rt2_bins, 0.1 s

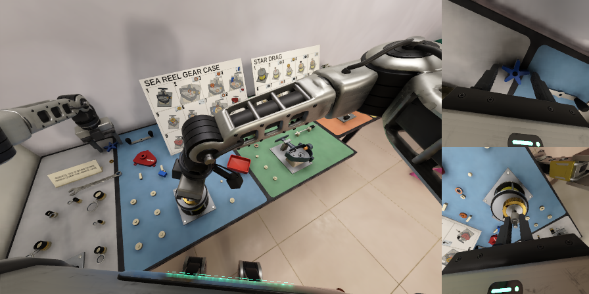R 276 99 932, 0 26 -97, -100 2 0, 17. L 502 520 814, 0 0 -100, 63 -78 0, 69. Base. Head 4 50. Camera 117 6 1306, 64 5 -77, 7 -100 0

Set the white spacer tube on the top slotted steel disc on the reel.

0 128 128 126 128 128 128 255 128 128 128 128 128 128 94 128 128 128 128 128
